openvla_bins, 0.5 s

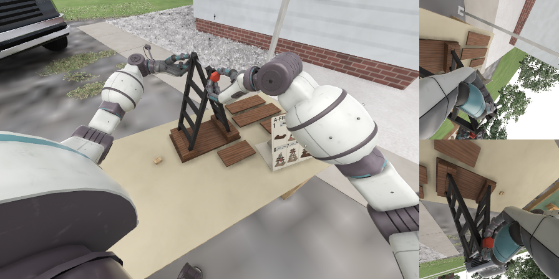R 27 -226 566, -45 -69 57, -50 72 48, 27, tips 22 34 152, 34 80 155, 8 82 154. L -98 -377 713, 80 -13 -59, -60 -30 -74, 0, tips 21 -48 153, 25 -67 155, 9 -56 79. Base. Head 34 50. Camera 1471, 0 -64 -77

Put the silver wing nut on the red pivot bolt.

128 128 128 128 128 128 25 128 128 128 128 128 128 128 128 128 130 130 126 129 129 129 0 128 128 128 128 128 128 128 128 128 128 128 128 128 128
